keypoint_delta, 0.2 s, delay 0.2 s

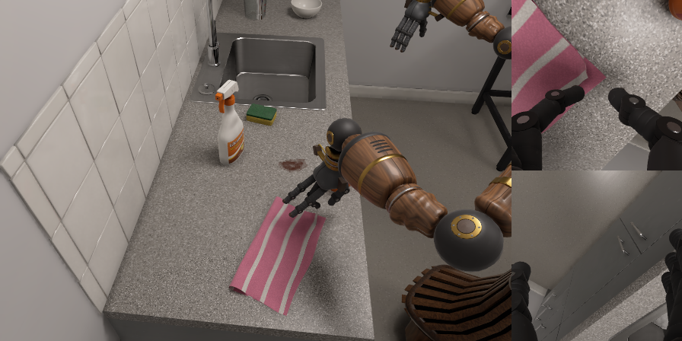R 573 712 1353, 0 100 0, -78 0 -63, 126, tips 0 -75 145, 23 74 147, 0 74 147, -23 74 147. L 185 812 661, -6 100 -2, 95 6 30, 22, tips 0 20 145, 23 -103 129, 0 -19 146, -23 -102 129. Camera 878, 0 72 69, 100 0 0

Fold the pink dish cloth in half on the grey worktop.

R500500500 L497496499506501502497501499t500500500i500500500m500500500r500500500
